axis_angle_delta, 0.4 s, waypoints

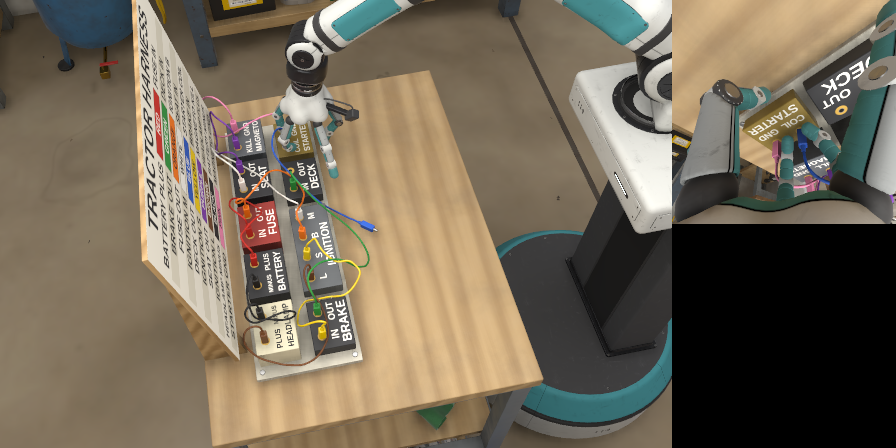R 672 -204 55, 9 0 -100, 100 0 9, 61, tips 0 -38 147, 113 -37 129, 15 31 146, -20 37 147, -113 -37 129. Base. Camera 731 748 1171, -6 -55 -84, -98 18 -5

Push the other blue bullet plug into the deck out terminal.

position: -0.3 0.0 1.3; rotation: 0.47 0.59 -0.65 0.1; gripper: 6.1; thumb: 0.0 0.0 0.0; index: 0.0 0.0 0.0; middle: 0.6 -0.1 0.1; ring: -0.4 -0.7 0.0; little: -0.1 0.0 -0.1
base: 0.0 0.0 0.0
